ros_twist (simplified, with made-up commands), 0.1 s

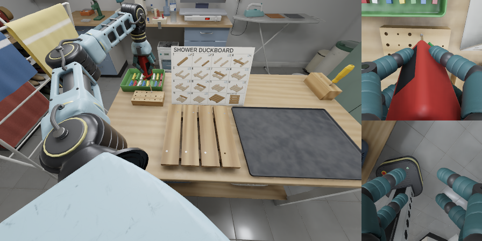R 388 -317 151, 0 0 -100, -20 -98 0, 36, tips 19 -26 131, 19 26 131, -19 26 131, -19 -26 131. L 427 613 192, 0 -1 -100, 68 -74 1, 15, tips 22 15 129, 19 -16 130, -19 -15 129, -19 18 130. Base. Head 44 52. Camera 107 54 554, 44 44 -78, 70 -71 0

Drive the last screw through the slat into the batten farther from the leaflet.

right_twist: {linear: {x: 0.000, y: 0.000, z: 0.000}, angular: {x: 0.00, y: 0.00, z: 0.00}}
right_gripper: {position: 0.036}
right_thumb: {thumb_x: 0.000, thumb_y: 0.000, thumb_z: 0.000}
right_index: {index_x: 0.000, index_y: 0.000, index_z: 0.000}
right_middle: {middle_x: 0.000, middle_y: 0.000, middle_z: 0.000}
right_ring: {ring_x: 0.000, ring_y: 0.000, ring_z: 0.000}
left_twist: {linear: {x: 0.002, y: 0.003, z: 0.072}, angular: {x: 0.00, y: 0.00, z: 0.00}}
left_gripper: {position: 0.001}
left_thumb: {thumb_x: 0.000, thumb_y: 0.000, thumb_z: 0.000}
left_index: {index_x: -0.010, index_y: 0.001, index_z: 0.009}
left_middle: {middle_x: 0.000, middle_y: 0.000, middle_z: 0.000}
left_ring: {ring_x: -0.010, ring_y: 0.000, ring_z: 0.000}
cmd_vel: {linear: {x: 0.000, y: 0.000}, angular: {z: 0.00}}
head: {pan: 0.00, tilt: 0.00}
